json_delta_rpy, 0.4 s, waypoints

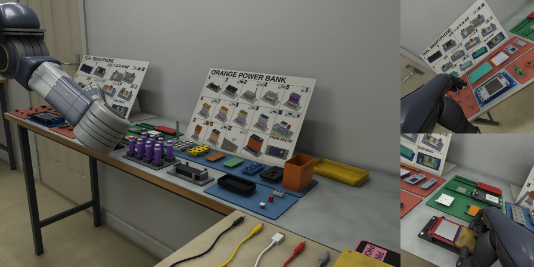R 375 -116 20, 0 39 -92, 100 0 0, 23, tips 16 20 106, 17 72 107, 6 44 72, -10 40 63, -21 39 57. L 268 392 236, 0 0 -100, -100 0 0, 96, tips 15 12 123, 21 -106 124, 4 -106 125, -13 -107 122, -28 -104 102. Base. Camera -256 -1059 385, 74 61 -29, 64 -76 3

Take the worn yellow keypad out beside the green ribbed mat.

{"right": {"position": {"x": -0.3, "y": 0.3, "z": 15.0}, "rotation": {"roll": 0.1, "pitch": -0.1, "yaw": 0.1}, "grip": 0.08, "thumb": {"thumb_x": -0.5, "thumb_y": 3.0, "thumb_z": -0.8}, "index": {"index_x": 0.5, "index_y": -4.0, "index_z": -1.5}, "middle": {"middle_x": 0.0, "middle_y": 0.0, "middle_z": -4.6}, "ring": {"ring_x": 0.0, "ring_y": 1.1, "ring_z": -3.4}, "little": {"little_x": 1.0, "little_y": 1.0, "little_z": -3.0}}, "left": {"position": {"x": 0.2, "y": 0.7, "z": -0.3}, "rotation": {"roll": 0.0, "pitch": -0.1, "yaw": 0.0}}, "base": {"forward": 0.1, "left": 0.2, "turn_left": 0.0}}
